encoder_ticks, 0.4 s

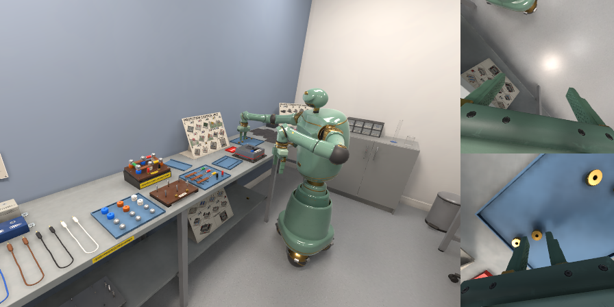R joints 73 62 -54 87 116 -120 -58, 533 -437 40, 1 0 -100, -88 -47 -1, 31. L joints 100 72 -78 121 136 -122 92, 433 331 123, 1 0 -100, -1 100 0, 110. Torso joints 229. Base. Camera 817 1422 627, -9 -93 -37, -100 7 7
2873,2758,1432,3043,3373,688,1394,31,3191,2865,1158,3428,3593,665,3092,110,229,0,0,2048

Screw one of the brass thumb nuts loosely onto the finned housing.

2854,2749,1433,3029,3352,708,1373,31,3191,2865,1158,3428,3593,665,3092,110,229,0,0,2048
